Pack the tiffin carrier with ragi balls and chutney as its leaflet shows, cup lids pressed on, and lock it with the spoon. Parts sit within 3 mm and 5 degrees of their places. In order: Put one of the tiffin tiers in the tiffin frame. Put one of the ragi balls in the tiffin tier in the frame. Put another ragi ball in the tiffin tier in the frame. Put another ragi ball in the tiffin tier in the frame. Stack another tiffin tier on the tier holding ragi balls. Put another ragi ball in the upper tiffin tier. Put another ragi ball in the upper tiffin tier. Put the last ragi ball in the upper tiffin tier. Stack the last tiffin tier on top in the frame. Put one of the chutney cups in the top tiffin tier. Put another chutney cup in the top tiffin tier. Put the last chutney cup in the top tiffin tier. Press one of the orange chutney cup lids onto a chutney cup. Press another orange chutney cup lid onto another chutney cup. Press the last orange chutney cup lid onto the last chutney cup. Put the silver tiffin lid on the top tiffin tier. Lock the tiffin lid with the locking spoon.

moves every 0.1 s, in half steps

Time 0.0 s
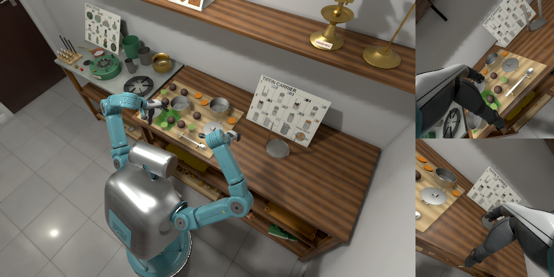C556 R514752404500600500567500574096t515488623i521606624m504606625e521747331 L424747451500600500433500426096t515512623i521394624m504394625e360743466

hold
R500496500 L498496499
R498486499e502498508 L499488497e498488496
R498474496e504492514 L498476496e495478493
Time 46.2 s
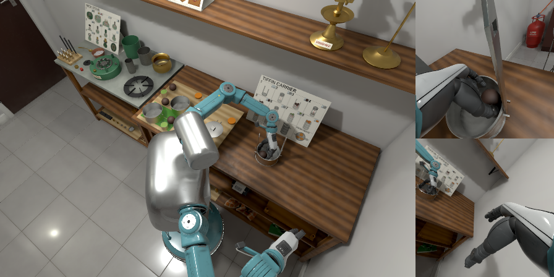C556 R552718285522597515579474556096t515488623i521606624m504606625e488732234 L566806424462591486455495589037t515489625i515417625m506456574e515744484

L503438502
L501434503499500502500e495466504
L498438503
L497460501
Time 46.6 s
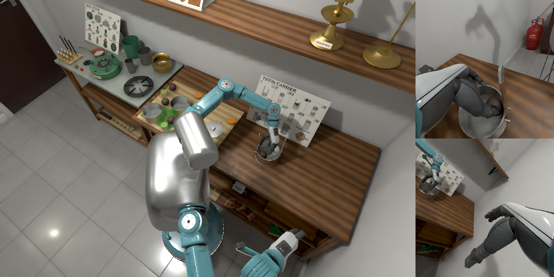C556 R552717285522597515579474555096t515488623i521606624m504606625e488732234 L567794425462591485455496589037t515489625i515417625m506456574e514738485

hold
hold
hold
hold
L500464500t500503500i500497500
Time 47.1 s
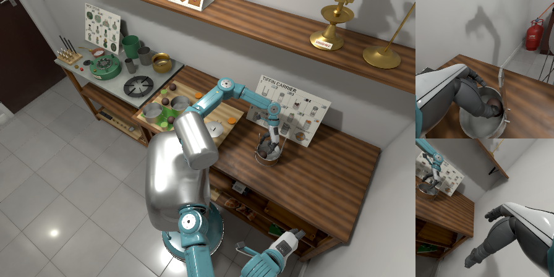C556 R552718285522597515579474555096t515488623i521606624m504606625e488732234 L566792425461591485455495589037t515489625i515417625m506456574e514737485

L500428500
L500400500t500503500e496454500
L497394505
L490398522503492499500
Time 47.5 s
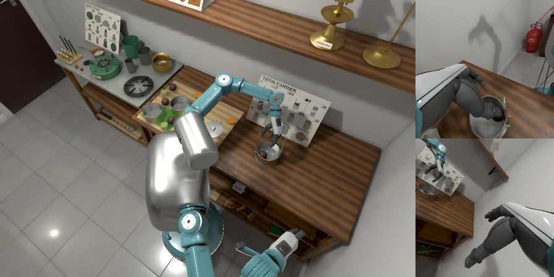C556 R552718285522597515579474555096t515488623i521606624m504606625e488732234 L566771425462591485455496589041t515492625i515415625m506456574e512729486

L477416544506484497500
L464448571510476494500
L453480590513468494500
L449496600515464495500e397504551
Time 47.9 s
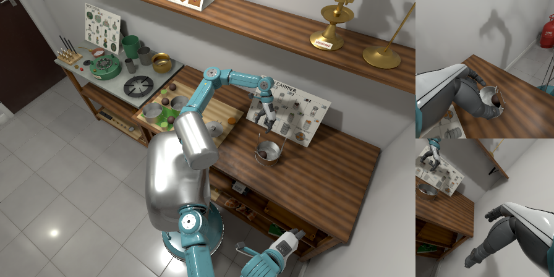C556 R552718285522596515579474556096t515488623i521606624m504606625e488732234 L560762438468594485441492580041t515492625i515414625m506456574e498726494

L448498602515464495500
L447498601515464495500
L447500601515464495500
L449498600515464495500
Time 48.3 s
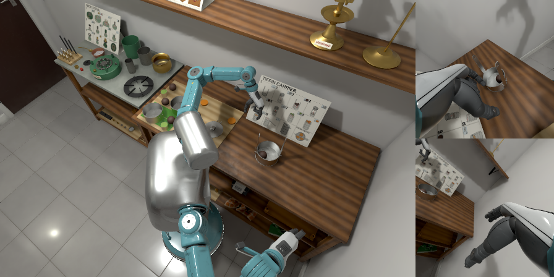C556 R552718285522597515579474556096t515488623i521606624m504606625e488732234 L548762463477597488419488557041t515492625i515414625m506456574e477730502

L449496600515466495500
L449498600516466496500
L448498599516464496500
L448500599515464495500
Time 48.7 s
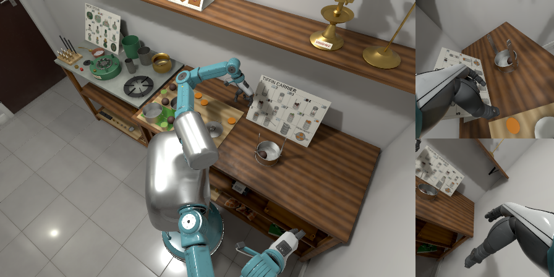C556 R552718285522597515579474555096t515488623i521606624m504606625e488732234 L538761481483598493408486536041t515492625i515414625m506456574e460738504

L447502596515464495500e440542491
L444504593516464496500e446542490
L444504590517464498500e451538488
L441506586516464500500
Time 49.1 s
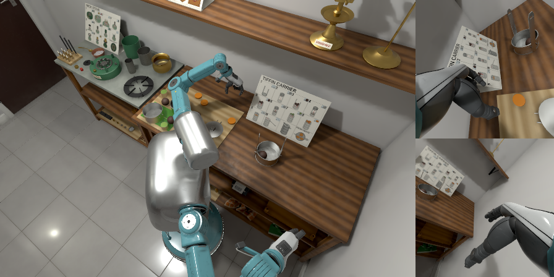C556 R552717285522596515579474556096t515488623i521606624m504606625e488732234 L525762504487599500401487506041t515492625i515414625m506456574e448747502

L440508583516464500500
L440510581516464500500
L439512578517464503500e465524484
L436514574516464505500e468526484
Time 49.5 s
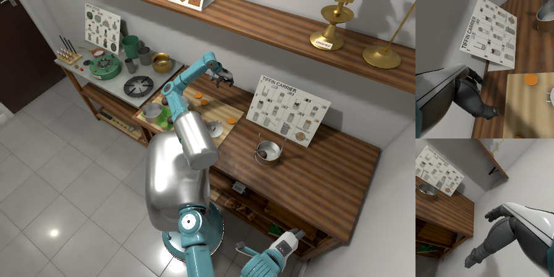C556 R552717285522597515579474555096t515488623i521606624m504606625e488732234 L512764521486599507403488478041t515492625i515414625m506456574e439752499

L434518570516464505500
L433520568516464505500
L433520565515464506500
L430522561514464508500
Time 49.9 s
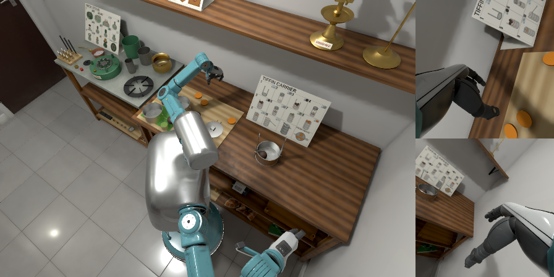C556 R552718285522597515579474555096t515488623i521606624m504606625e488732234 L498769535479597513413488452041t515492625i515414625m506456574e432756495

L429524559514464508500e472514481
L428526553514464508500
L427530550513464510500
L425530547512462511500
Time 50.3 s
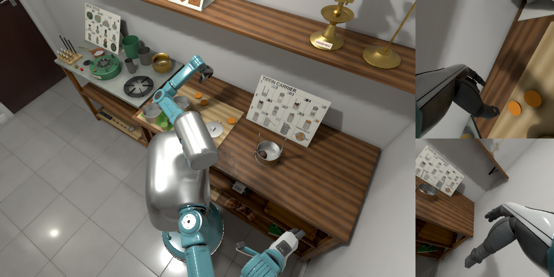C556 R552718285522597515579474556096t515488623i521606624m504606625e489732234 L482774547470594515429488430041t515492625i515414625m506456574e425758491

L424532544512462511500e478508483
L424534539511464513500
L425536538511466513500
L423536537510464515500
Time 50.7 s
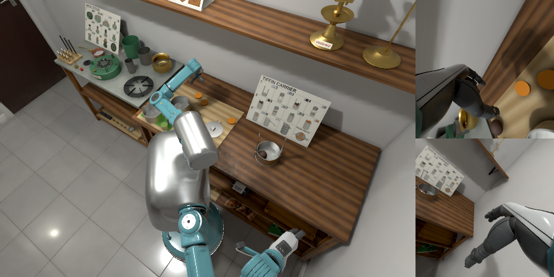C556 R552718285522597515579474556096t515488623i521606624m504606625e488732234 L465781555458590512452489413041t515492625i515414625m506456574e421759488

L422536536508464514500
L422538536509464512500e492508491
L422538536511464513500
L422538536510464515500
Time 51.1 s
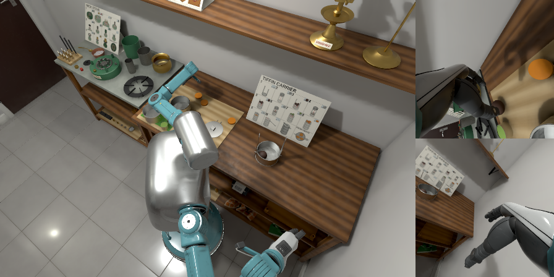C556 R552717285522597515579474555096t515488623i521606624m504606625e488732234 L448789562447585505477491403041t515492625i515414625m506456574e419759486

L422536536510466515500
L423536537510466515500
L423536537511466513500
L430534533509468512500e519508511
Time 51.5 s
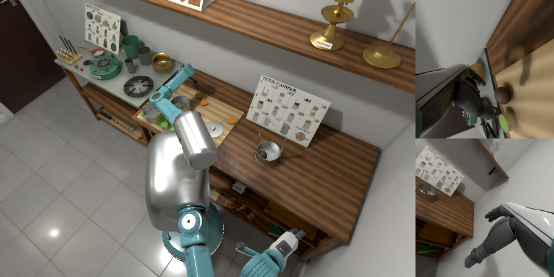C556 R552718285522597515579474556096t515488623i521606624m504606625e488732234 L431796570439579496503497400041t515492625i515414625m506456574e420758487

L440528528508472509500
L465516517506484506500
hold
L500500500500500500500
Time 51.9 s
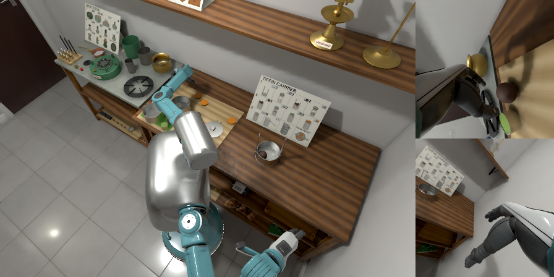C556 R552717285522597515579474556096t515488623i521606624m504606625e488732234 L425799573436577492513500401041t515492625i515414625m506456574e423760489

hold
hold
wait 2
L500524500
L500548500
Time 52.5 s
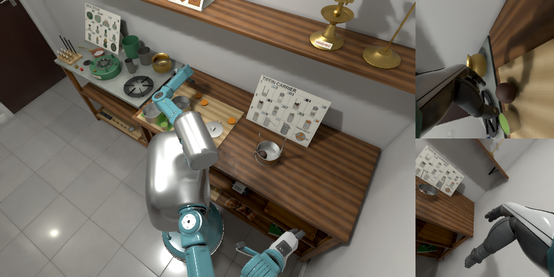C556 R552718285522597515579474556096t515488623i521606624m504606625e488732234 L425801572436577491513500401041t515492625i515414625m506456574e423760489

L500556500
L500548500
L500528500
L500510500500500500500
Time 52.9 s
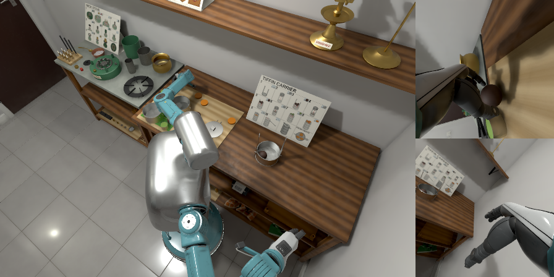C556 R552718285522597515579474555096t515488623i521606624m504606625e488732234 L425810573436577491513500401041t515492625i515414625m506456574e425763489

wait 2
Lt500498500i500503500
Lt500496500i500506500
Lt500496500
Lt500496500i500505500
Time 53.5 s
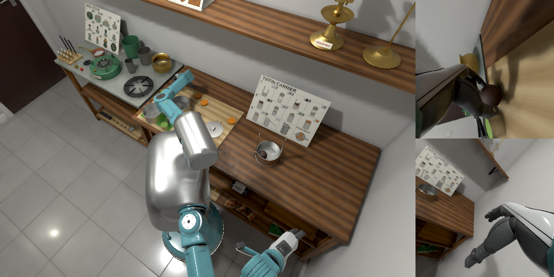C556 R552718285522597515579474555096t515488623i521606624m504606625e488732234 L425811572436577491513500401036t515489625i515419625m506456574e425763489

Lt500497500i500505500
Lt500497500i500505500
hold
Lt500496500i500505500
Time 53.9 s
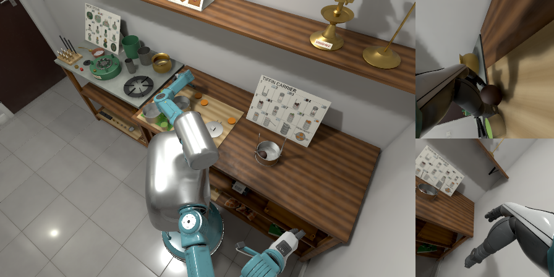C556 R552718285522597515579474556096t515488623i521606624m504606625e488732234 L425811572436577491514500401033t515488625i515423625m506456574e425763489

Lt500495500
Li500505500
Li500505500
Lt500495500i500506500
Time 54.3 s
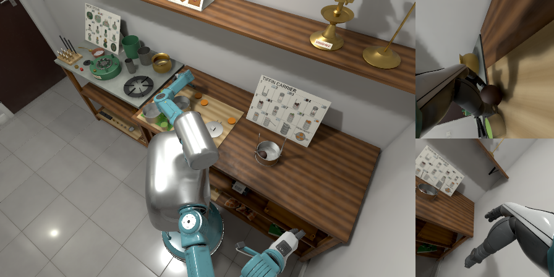C556 R552718285522597515579474556096t515488623i521606624m504606625e488732234 L425811572436577491514500401031t515487625i515424626m506456574e425763489

Li500503500
Lt500494499i500501499
Lt500498499i500504499m500500499
hold
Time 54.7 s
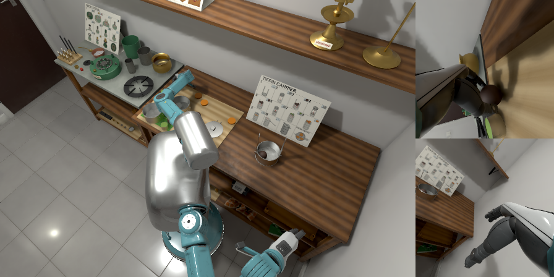C556 R552718285522597515579474556096t515488623i521606624m504606625e488732234 L425811572436577491514500401031t515486625i515423625m506456574e425763489

Lm500500498
hold
hold
hold
L500470500
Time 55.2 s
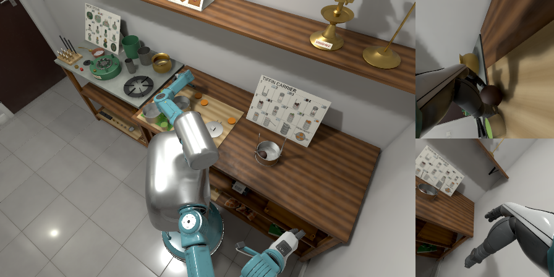C556 R552718285522597515579474556096t515488623i521606624m504606625e488732234 L425811572436577491514500401032t515488624i515425625m506456572e425763489

L504440498500502500500
L521426491500508500500
L541432482500516500500
L566456469499526502500e482498487
